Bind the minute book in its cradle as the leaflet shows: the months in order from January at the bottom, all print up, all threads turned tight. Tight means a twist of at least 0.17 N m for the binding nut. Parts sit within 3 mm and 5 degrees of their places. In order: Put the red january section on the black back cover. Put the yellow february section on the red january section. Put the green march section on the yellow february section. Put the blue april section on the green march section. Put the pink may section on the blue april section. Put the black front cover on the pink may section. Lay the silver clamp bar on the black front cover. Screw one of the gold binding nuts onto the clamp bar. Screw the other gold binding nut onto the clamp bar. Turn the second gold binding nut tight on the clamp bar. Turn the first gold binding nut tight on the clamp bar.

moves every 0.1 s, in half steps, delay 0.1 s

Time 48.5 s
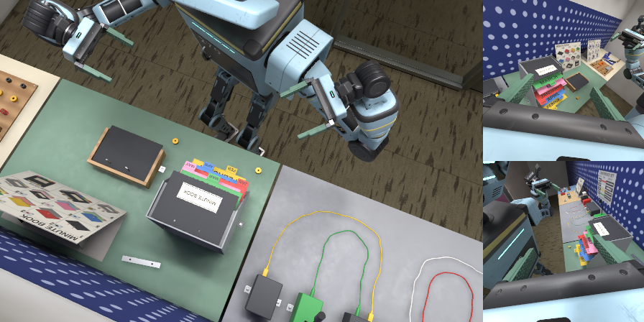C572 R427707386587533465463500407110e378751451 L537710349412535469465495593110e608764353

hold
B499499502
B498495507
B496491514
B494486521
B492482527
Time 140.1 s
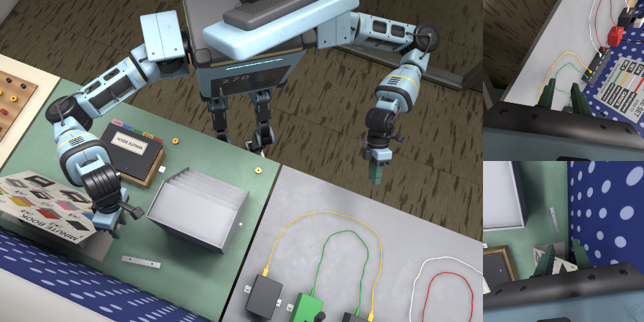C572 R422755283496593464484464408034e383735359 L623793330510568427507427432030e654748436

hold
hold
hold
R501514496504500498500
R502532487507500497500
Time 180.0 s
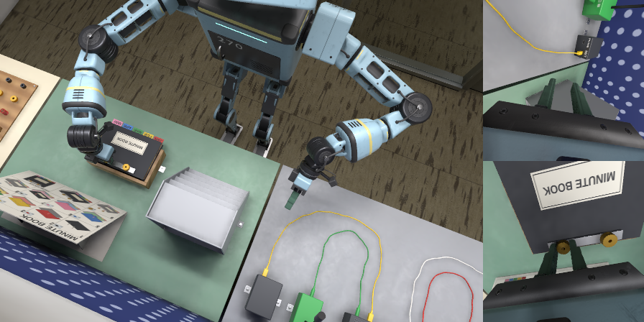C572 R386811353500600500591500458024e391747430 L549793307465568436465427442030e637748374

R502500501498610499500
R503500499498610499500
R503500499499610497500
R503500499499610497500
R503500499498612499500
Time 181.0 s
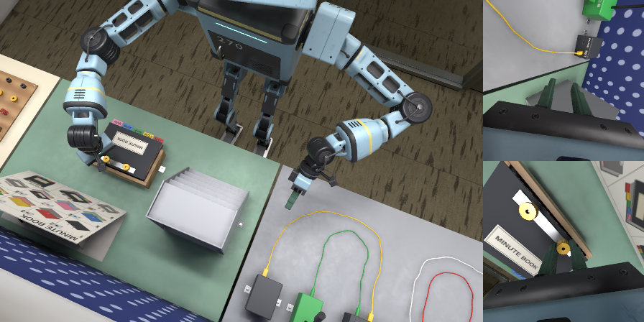C572 R386811354500600501419500441024e392749430 L549793307465568436465427442030e637748374

R501498498498610499500
R501498498498612499500
R501498498498610499500
R501498498500610500500e500498500
R501498498500612500500
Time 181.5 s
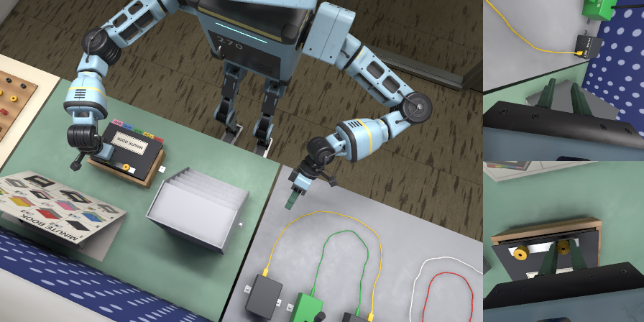C572 R386811354500600500408500540024e392751430 L549793307465568436465427442030e637747374

R500498500498612499500
R500498500498610499500
R500498500500610500500
R500498500500610500500
R500498500498610499500
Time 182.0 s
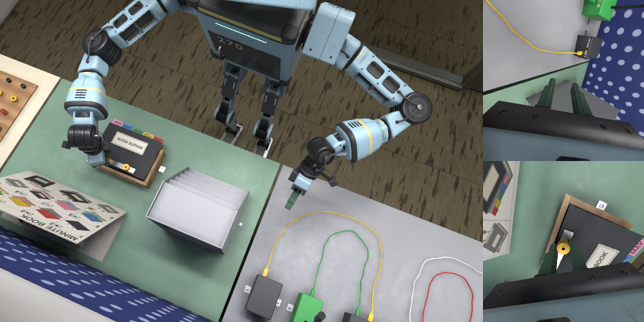C572 R386811354500600500488500599024e392752430 L549793307465568436465427442030e637748374

R500500500498610499500
R500500500498612499500
R500500500500612500500
R500500500500610500500
R500500500498586499510
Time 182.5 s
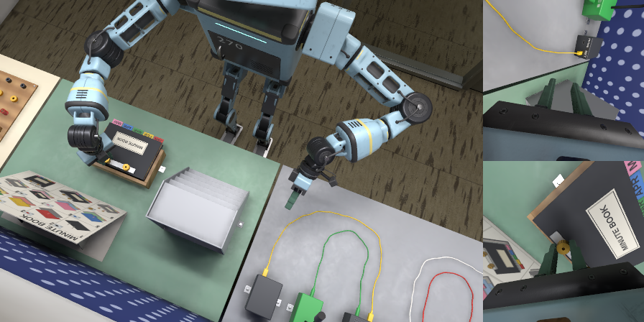C572 R386811353500600500580500560024e393754430 L549793307465568436465427442030e637748374

R500500500498540499508
hold
hold
R500500500500500500500
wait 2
R500500500500454500500
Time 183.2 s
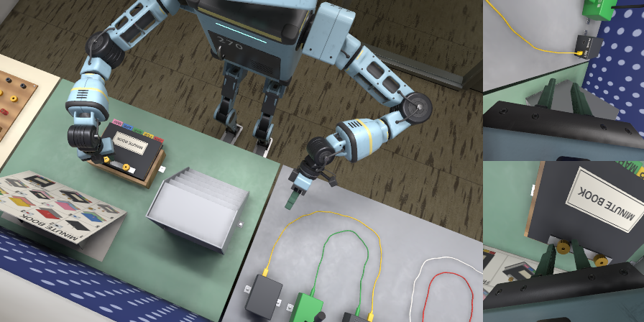C572 R386811353500600500597500525032e393755430 L549793307465568436465427442030e637748374

R500500500502408501500
R500498500502390501500
R500498500500390500500
R500500500500390500500
R500500500499388502500
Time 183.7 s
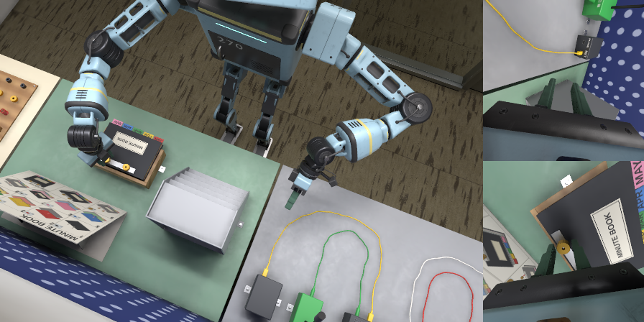C572 R386811353500600500554500584032e393753430 L549793307465568436465427442030e637748374

R500500500499388502500
R500500500502390501500
R500500500502390501500
R500500500500390500500
R500500500500390500500
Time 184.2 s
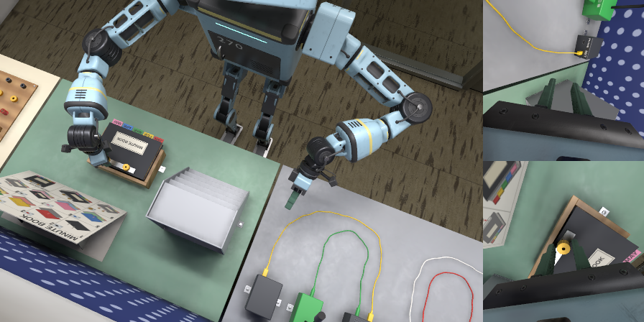C572 R386811353500600500445500583032e392751430 L549793307465568436465427442030e637748374

R500498500502390501500
R500500500501390503500
R500500500500390500500
R500500500500390500500
R500500500500390500500
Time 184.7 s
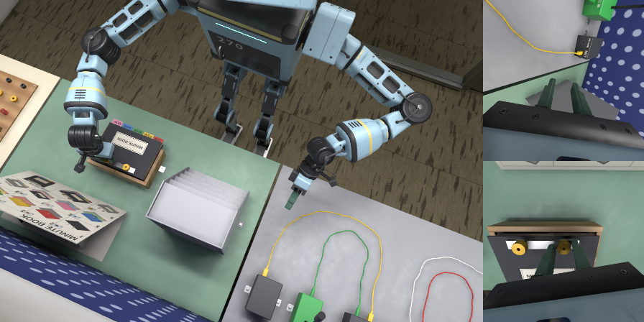C572 R386811354500600500400500504032e392750430 L549793307465568436465427442030e637748374

R500500500500390500500
R500498500502390501500
R500500500502390501500
R500500500500390500500
R500500500500390500500
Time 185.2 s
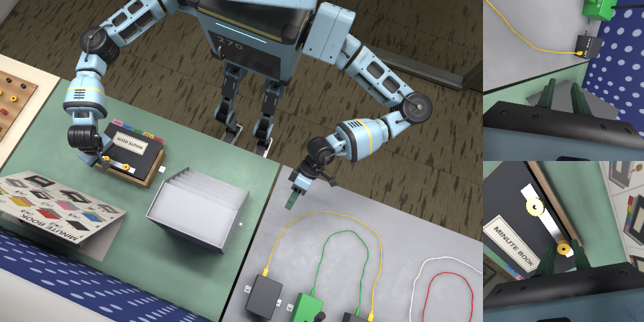C572 R386811353500600500446500416032e391748430 L549793307465568436465427442030e637748374

R500500500500388500500
R500500500500390500500
R500500500501390503500
R500500500501390503500
R500500500502388501500
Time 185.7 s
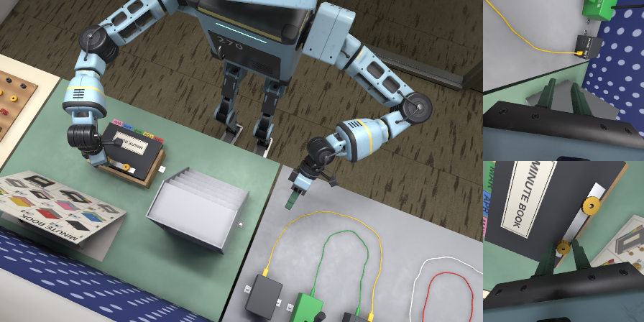C572 R386811354500600500545500411032e391747430 L549793307465568436465427442030e637748374

R498500499502390501500
R500500500500398500500
R500500500500436500500
R500500500500476500500
hold
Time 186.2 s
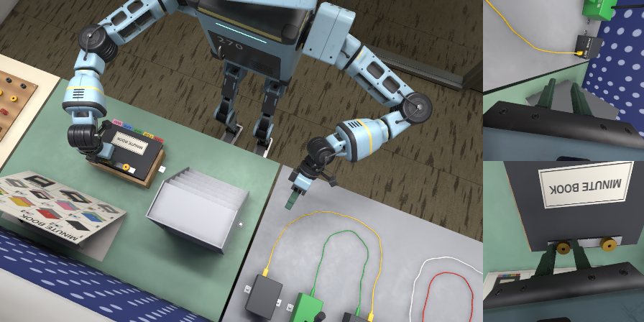C572 R386811354500600500598500479032e391746430 L549793307465568436465427442030e637748374

R500500500500500500468
hold
hold
hold
R500500500500508500500
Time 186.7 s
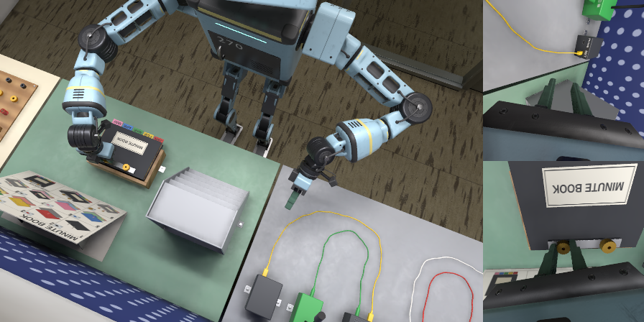C572 R386811354500600500598500481024e391746430 L549793307465568436465427442030e637748374

R500500500500548500500
R500500500500588500500
R500500500499606497500
R500498500498610499500
R500500500498612499500
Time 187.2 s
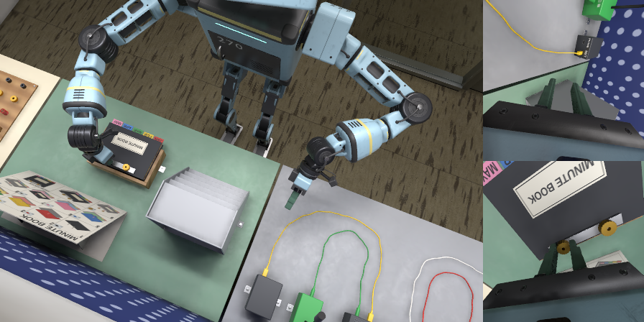C572 R386811354500600500574500433024e391747430 L549793307465568436465427442030e637748374

R500500500498610499500
R500500500498612499500
R501500498498610499500
R501500498498610499500
R501498498498610499500
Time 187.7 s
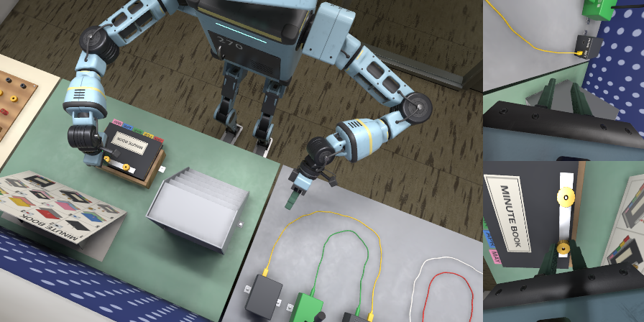C572 R386811354500600500479500402024e391748430 L549793307465568436465427442030e637748374

R501498498498610499500
R501498498498610499500
R501498498498612499500
R501498498498612499500
R501498498498610499500
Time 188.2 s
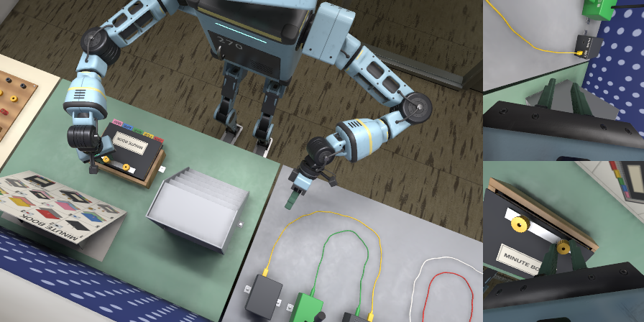C572 R386811354500600501405500469024e392750430 L549793307465568436465427442030e637748374

R501498498498610499500
R500498500498610499500
R500498500500610500500e500498500
R500498500500612500500
R500498500500612500500
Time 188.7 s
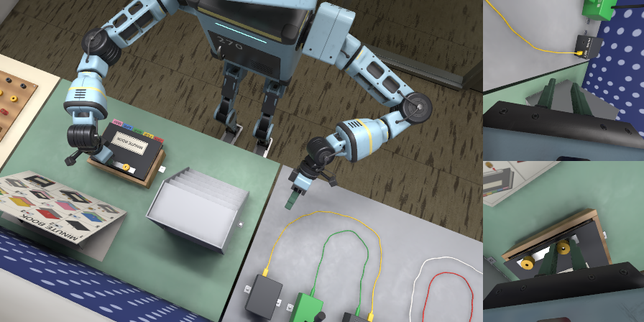C572 R386811354500600500425500566024e392751430 L549793307465568436465427442030e637748374

R500498500500612500500
R500498500498610499500
R500498500498610499500
R500498500498612499500
R500500500500612500500
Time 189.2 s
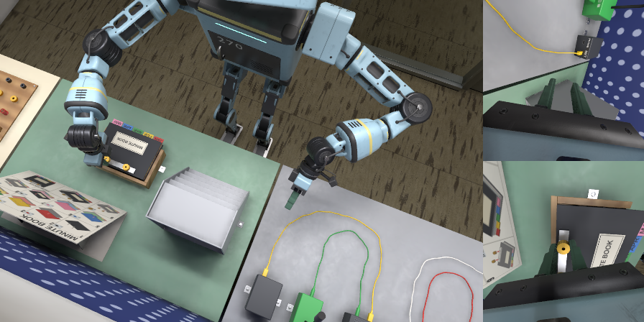C572 R386811353500600500519500598024e392753430 L549793307465568436465427442030e637748374

R500500500500610500500
R500500500498610499500
R500500500498604499510
R500500500500564500508
hold
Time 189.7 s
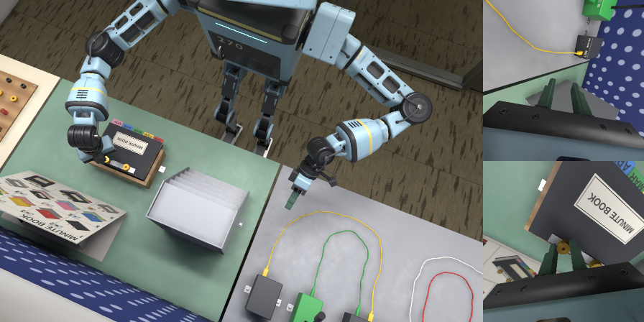C572 R386811353500600500594500535029e393755430 L549793307465568436465427442030e637748374

hold
R500500500500500500500
hold
hold
R500498500500454500500
R500498500500408500500
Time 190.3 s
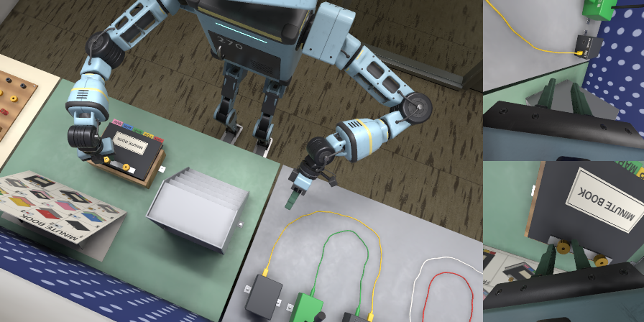C572 R386811353500600500597500525032e393755430 L549793307465568436465427442030e637748374

R500500500500390500500
R500502500500388500500
R500500500500390500500
R500498500501390503500
R500498500501388503500
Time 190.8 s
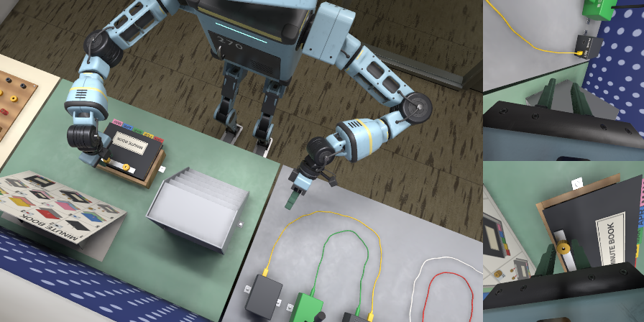C572 R386811353500600500535500594032e392753430 L549793307465568436465427442030e637748374

R500500500500390500500
R500500500500390500500
R500500500502390501500
R500500500502390501500
R500500500500390500500
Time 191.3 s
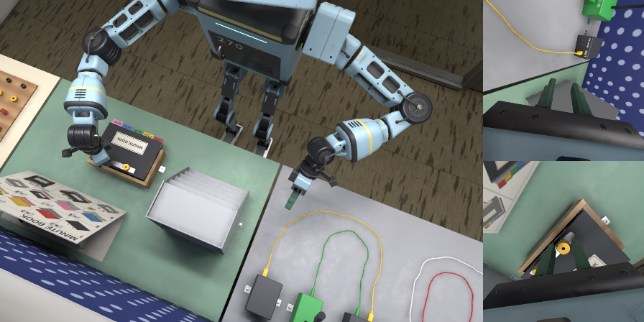C572 R386811354500600500436500577032e392751430 L549793307465568436465427442030e637748374

R500500500500388500500
R500500500500390500500
R500500500500390500500
R500500500499390502500
R500498500499390502500
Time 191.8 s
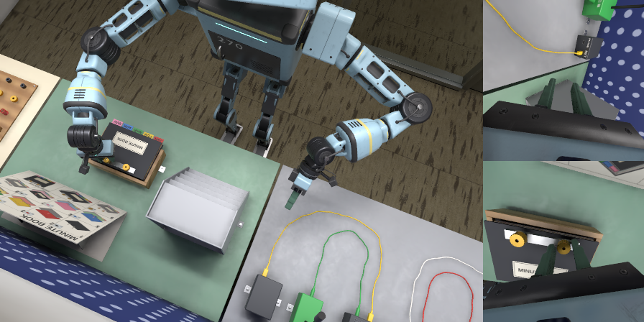C572 R386811354500600500404500474032e391749430 L549793307465568436465427442030e637748374

R500500500502390501500
R500500500502390501500
R501500498502390501500
R500500500500388500500
R500500500500388500500
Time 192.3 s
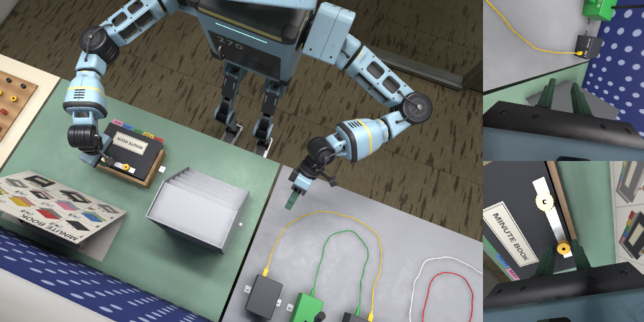C572 R386811354500600500463500407032e391748430 L549793307465568436465427442030e637748374

R498498499502390501500
R500498500502390501500
R500500500500388500500
R499502502500390500500
R500500500502390501500
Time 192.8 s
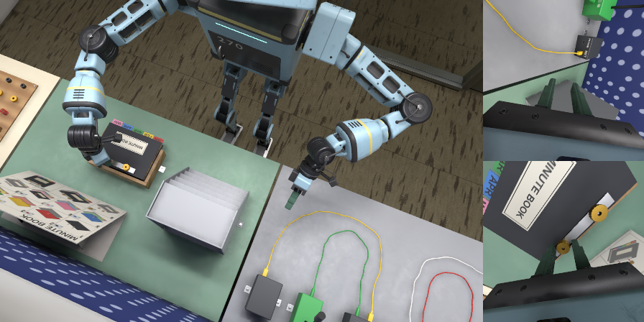C572 R386811353500600500563500422032e391747430 L549793307465568436465427442030e637748374

R500500500502396501500
R501500498500436500500
R500500500500478500500
hold
R500500500500500500468
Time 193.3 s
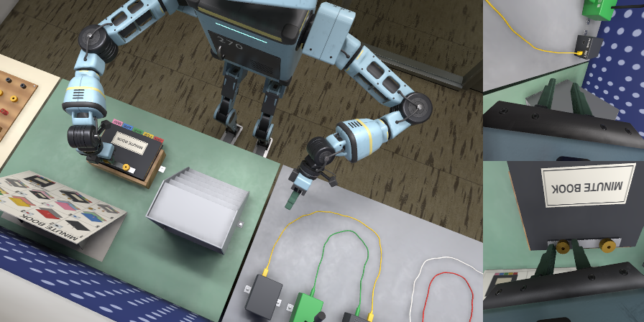C572 R386811353500600500598500481032e391746429 L549793307465568436465427442030e637748374

hold
R500500500
hold
R500500500500508500500
R500500500500546500500
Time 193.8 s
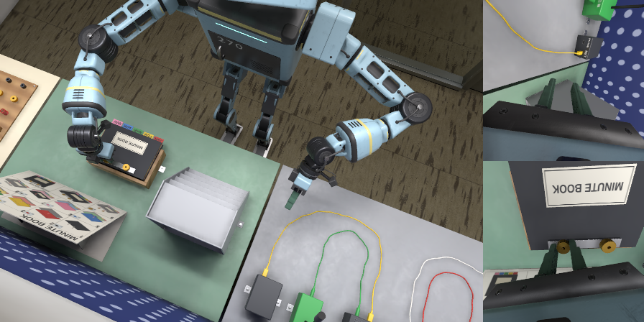C572 R386811353500600500598500481023e391746429 L549793307465568436465427442030e637748374

R500500500498588499500
R500500500498606499500
R500500500498610499500
R500500500498612499500
R502500501498610499500
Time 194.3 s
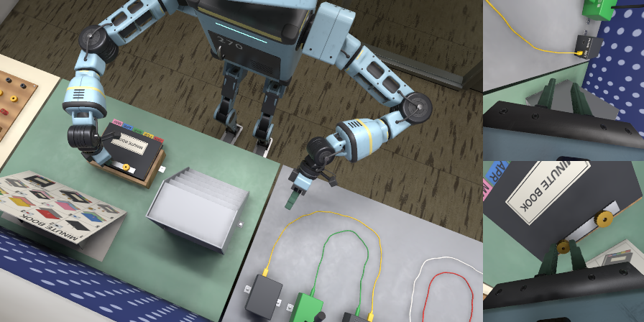C572 R386811354500600500559500419023e391747430 L549793307465568436465427442030e637748374

R503500499498610499500
R501500498498610499500
R501500498498612499500
R501500498498612499500
R501500498498610499500
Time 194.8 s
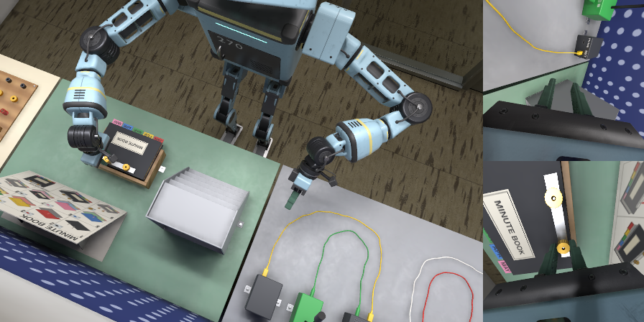C572 R386811354500600501459501409023e392748429 L549793307465568436465427442030e637748374

R501500498497610498500
R501500498497610501500
R501500498498612499500
R501500498498610499500
R501500498498610499500e499498502
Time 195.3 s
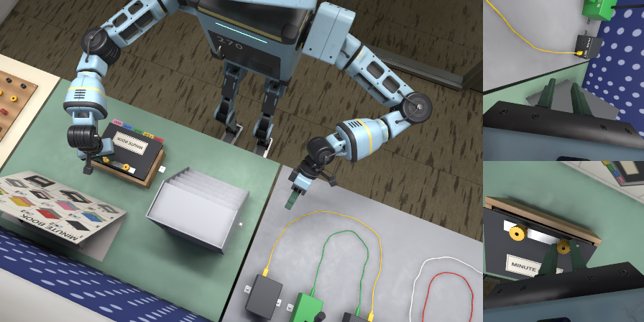C572 R386811354500600500401500489023e392750430 L549793307465568436465427442030e637748374

R501500498498612499500
R500500500498610499500
R500500500498610499500
R500500500498610499500
R500500500498612499500
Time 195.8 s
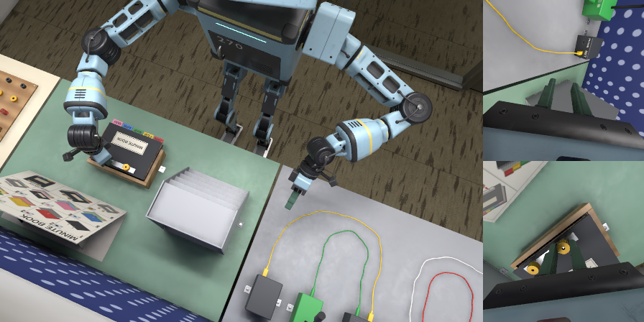C572 R386811354500600500440500580023e392751430 L549793307465568436465427442030e637747374

R500500500498610499500
R500500500498610499500
R500500500498612499500
R500500500498612499500
R500500500498610499500
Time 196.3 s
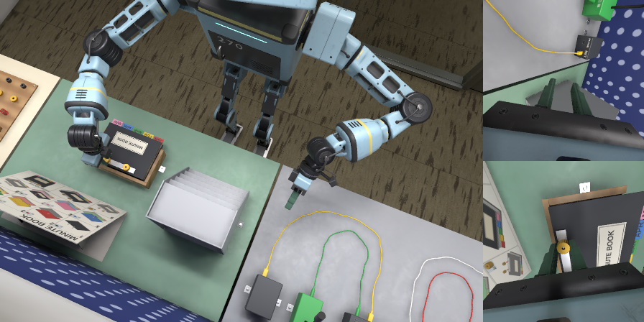C572 R386811353500600500540500592023e392753430 L549793307465568436465427442030e637748374

R500500500498610499500
R500500500498602499510
R500500500500564500508
R500500500500524500500
hold
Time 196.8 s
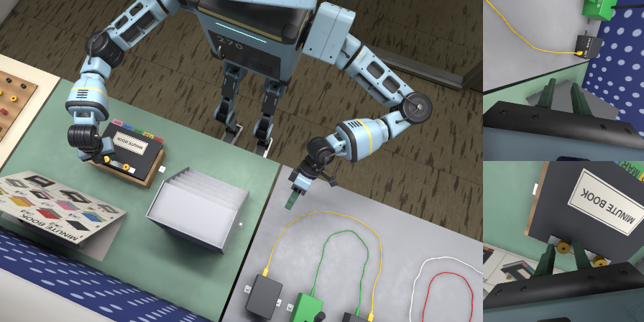C572 R386811353499600500597501525031e393755430 L549793307465568436465427442030e637747374

hold
hold
R502500501500452500500
R500500500500406500500
R500500500502390501500
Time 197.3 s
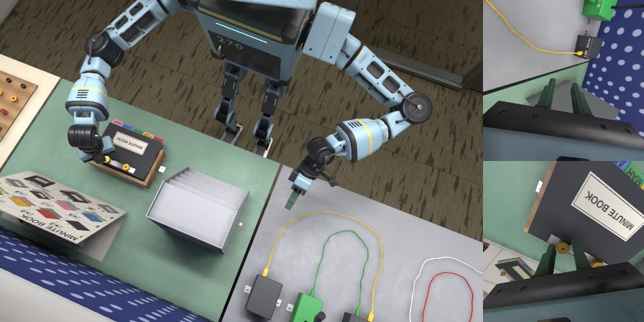C572 R386811354500600500588500547031e393755430 L549793307465568436465427442030e637748374

R500500500502390501500
R500500500500390500500
R500498500500390500500
R500498500502390501500
R500500500502390501500
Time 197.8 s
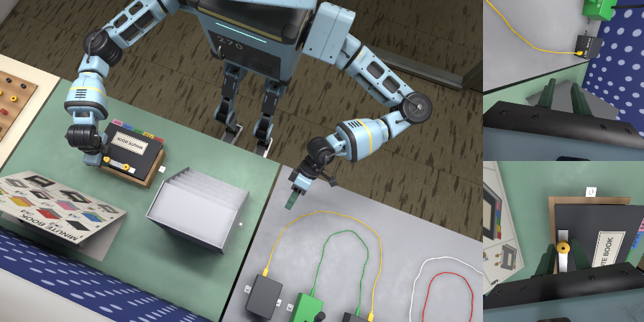C572 R386811354500600500504500600031e392752430 L549793307465568436465427442030e637748374

R500502500500388500500
R500500500500390500500
R500498500499390502500
R500500500499388502500
R500500500502388501500
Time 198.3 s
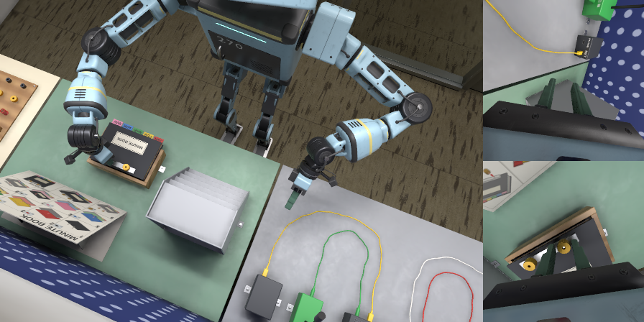C572 R386811354500600500410500544031e392750430 L549793307465568436465427442030e637747374

R498500499502390501500
R500500500500390500500
R500500500500390500500
R500498500500390500500
R500500500502390501500
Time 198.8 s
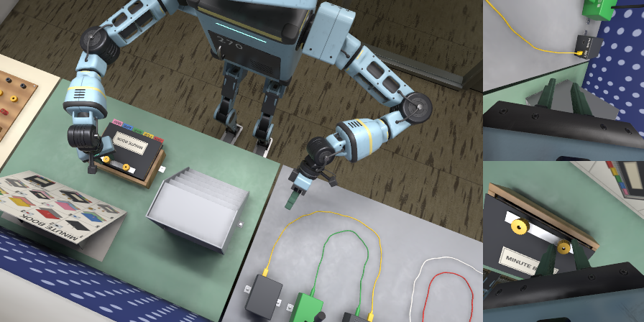C572 R386811353500600500416500445031e391749430 L549793307465568436465427442030e637747374

R500500500502390501500
R500500500500390500500
R500500500500388500500
R500500500500390500500
R501500498502392501500
